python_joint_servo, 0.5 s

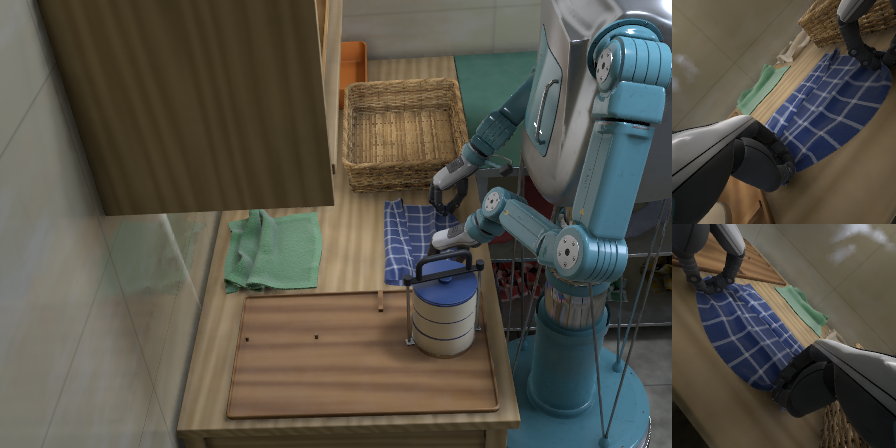R joints -8 25 -47 107 -21 -54 52, 290 -111 13, 3 1 -100, 98 17 3, 0, tips 16 42 121, 21 55 124, 4 53 123. L joints 15 32 -74 104 -16 -60 73, 307 95 13, 3 0 -100, -98 21 -3, 0, tips 16 -45 120, 21 -54 123, 4 -57 123. Torso joints 454. Base. Camera 435 1413 1221, 6 -78 -63, -100 -2 -7
right.servo_j([-0.135, 0.438, -0.819, 1.866, -0.362, -0.938, 0.908])
right.gripper.move(0.000)
right.move_thumb(0.016, 0.042, 0.121)
right.move_index(0.021, 0.055, 0.124)
right.move_middle(0.004, 0.053, 0.123)
left.servo_j([0.267, 0.563, -1.290, 1.814, -0.282, -1.051, 1.266])
left.gripper.move(0.000)
left.move_thumb(0.016, -0.045, 0.120)
left.move_index(0.021, -0.054, 0.123)
left.move_middle(0.004, -0.057, 0.123)
torso.move(0.454)
base.move(0.000, 0.000, 0.000)

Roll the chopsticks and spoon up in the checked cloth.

right.servo_j([-0.131, 0.437, -0.819, 1.864, -0.359, -0.939, 0.905])
right.move_thumb(0.017, 0.058, 0.115)
right.move_index(0.020, 0.041, 0.119)
right.move_middle(0.004, 0.048, 0.122)
left.servo_j([0.268, 0.561, -1.290, 1.812, -0.282, -1.051, 1.266])
left.move_thumb(0.018, -0.059, 0.115)
left.move_index(0.020, -0.044, 0.119)
left.move_middle(0.004, -0.051, 0.122)
